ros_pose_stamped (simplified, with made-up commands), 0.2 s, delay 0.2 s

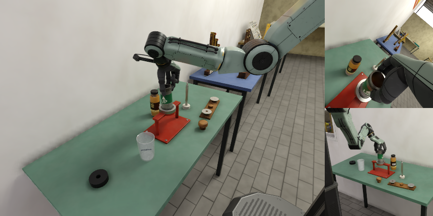R 623 227 1041, 0 -1 -100, 31 -95 1, 47, tips 19 19 149, 31 89 151, 8 83 149, -14 52 67. Camera 94 780 1401, 61 -60 -52, -71 -70 -3
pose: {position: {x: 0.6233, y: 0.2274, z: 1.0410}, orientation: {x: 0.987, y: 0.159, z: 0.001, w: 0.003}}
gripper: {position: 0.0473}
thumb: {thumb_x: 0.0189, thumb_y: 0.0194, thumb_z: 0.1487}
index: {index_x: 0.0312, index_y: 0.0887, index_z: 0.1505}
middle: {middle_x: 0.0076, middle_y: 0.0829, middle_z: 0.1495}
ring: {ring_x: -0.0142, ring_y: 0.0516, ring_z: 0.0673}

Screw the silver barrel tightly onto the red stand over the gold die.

pose: {position: {x: 0.6239, y: 0.2286, z: 1.0387}, orientation: {x: 0.951, y: 0.309, z: -0.001, w: -0.001}}
gripper: {position: 0.0522}
thumb: {thumb_x: 0.0188, thumb_y: 0.0158, thumb_z: 0.1485}
index: {index_x: 0.0311, index_y: 0.0922, index_z: 0.1500}
middle: {middle_x: 0.0076, middle_y: 0.0881, middle_z: 0.1490}
ring: {ring_x: -0.0142, ring_y: 0.0517, ring_z: 0.0674}
